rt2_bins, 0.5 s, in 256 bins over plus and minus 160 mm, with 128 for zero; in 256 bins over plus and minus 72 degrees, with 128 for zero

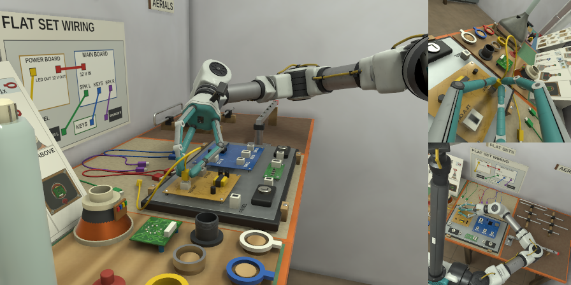R 572 117 806, -12 86 -49, 97 20 11, 10, tips 0 -14 202, 10 5 200, -5 7 200. Base. Camera 321 669 1042, 32 -90 -29, -94 -33 1

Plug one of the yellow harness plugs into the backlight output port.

0 128 128 128 128 128 128 255 128 128 128 121 121 125 131 117 125 128 128 128
